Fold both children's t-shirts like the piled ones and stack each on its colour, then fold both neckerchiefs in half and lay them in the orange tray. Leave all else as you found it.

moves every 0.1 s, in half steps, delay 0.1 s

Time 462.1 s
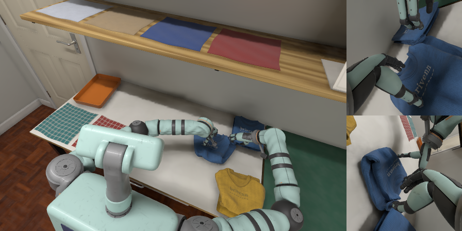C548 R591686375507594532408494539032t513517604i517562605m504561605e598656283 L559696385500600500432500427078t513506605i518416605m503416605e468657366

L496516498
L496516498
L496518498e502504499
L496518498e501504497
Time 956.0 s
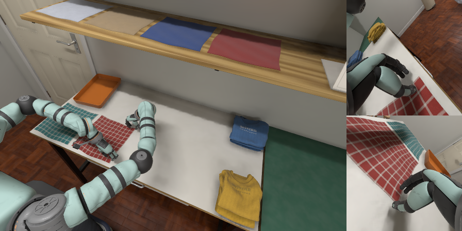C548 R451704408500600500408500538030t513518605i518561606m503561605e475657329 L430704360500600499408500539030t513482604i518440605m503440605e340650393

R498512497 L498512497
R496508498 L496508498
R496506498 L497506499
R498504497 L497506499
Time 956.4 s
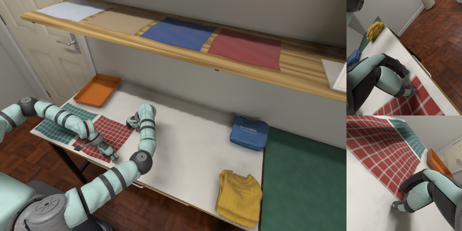C548 R452708408500600500408500538030t513518605i518561606m503561605e475659329 L430707360500600500408500539030t513482604i518440605m503440605e340653393

R498502497
L498500497
hold
hold
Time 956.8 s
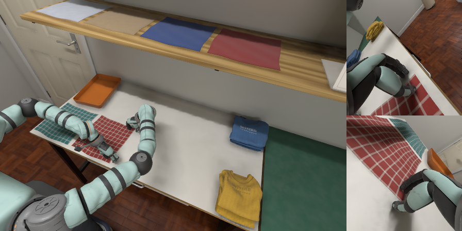C548 R451709408500600500408500538030t513518605i518561606m503561605e475660329 L430709360500600500408500538030t512482604i518440605m503440605e340653393

R496498501t500504500i500496500m500497500 L496500501t500497500i500503500m500503500
Rt500506500i500494500m500495500 L494500502t500495500i500506500m500505500
R493498500t500506500i500494500m500495500 L493500500m500505500
R493500500t500505500i500494500m500495500 L493500500t500496500i500506500m500505500
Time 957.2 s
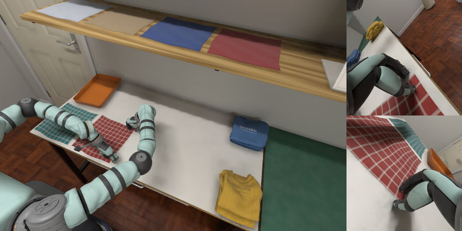C548 R451709408500600500408500538021t513523605i518556606m503556605e475660329 L429709360500600500408500539022t512479604i518444606m503444605e340653393

R493500500t500505500i500494500m500495500 L494500502t500496500i500506500m500505500
R493500500t500505500i500494500m500495500 L494500502t501496500i500506500m500505500
R493500500t500505500i500494500m500495500 L492500503t500496500i500507500m500505500
R496500501t500506500i500494500m500495500e494494506 L492500503t500496500i500507500m500505500
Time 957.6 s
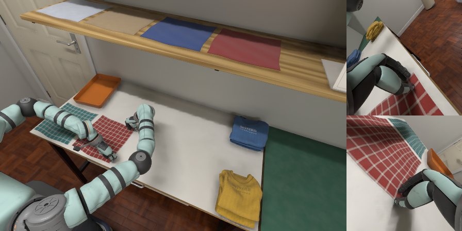C548 R450709409500600500408500538010t513527605i518550606m503551605e474660330 L428708360500600500408500539013t512475604i518449606m503449605e339653393

R496500501t500506500i500494500m500495500e494494506 L493500500t500496500i500507499m500505500
R493500500t500506499i500493499m500495500e493502507 L491500501t500496500i500508499m500506500
R493500500t500507499i500493498m500495500 Lt500495500i500507498m500506499
R493500500t500506499i500493498m500495500 L494500502t500495500m500506499
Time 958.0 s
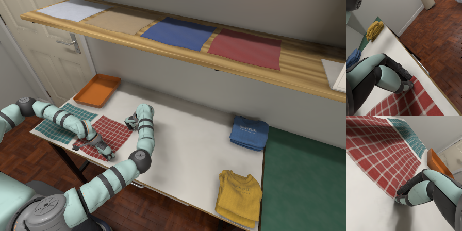C548 R449708409500600500408500538000t513531605i518544606m503544605e474659330 L427708361500600500408500539002t512471605i518458605m503455606e338653394

Rt500503499i500498499m500495500 Lm500507499
Rt501511497i499495498m500498499 Lt501492498i499504499m500504498
Rt503526489i498486493m501493496 Lt503476490i498514494m501509495
Rt505538478i497478487m501489492 Lt506463479i496523487m502513492
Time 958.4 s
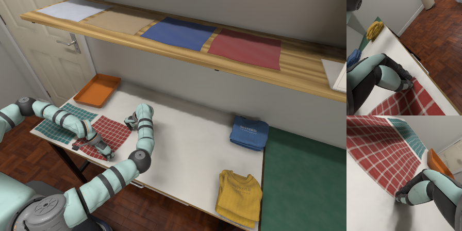C548 R448709409500600500408500538000t512534605i518540605m503541605e474659330 L427708361500600500408500539000t512470605i518459605m503457606e337653394

Rt507539474i497475484m501488492 Lt507460475i497526484m502515491
Li497526483
Rt508533477i497477485
hold
